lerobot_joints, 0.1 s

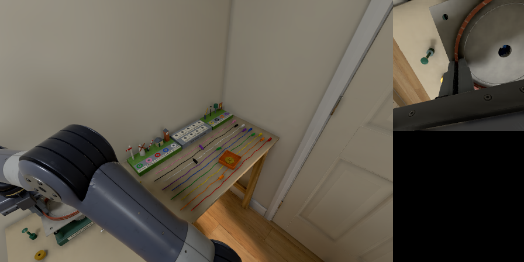R joints -30 45 60 0 75 27, 542 279 883, 0 1 -100, 5 -100 -1, 4. Torso joints 390. Base. Camera 6 97 1428, 59 -52 -62, -66 -75 0
{"j1.pos": -29.8, "j2.pos": 45.3, "j3.pos": 59.6, "j4.pos": 0.3, "j5.pos": 74.8, "j6.pos": 26.9, "grip.pos": 4, "t1.pos": 390.0, "forward.pos": 0.0, "left.pos": 0.0, "turn_left.pos": 0.0}

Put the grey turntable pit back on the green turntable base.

{"j1.pos": -29.7, "j2.pos": 45.4, "j3.pos": 59.8, "j4.pos": 0.3, "j5.pos": 74.6, "j6.pos": 27.3, "grip.pos": 0, "t1.pos": 390.0, "forward.pos": 0.0, "left.pos": 0.2, "turn_left.pos": 0.0}
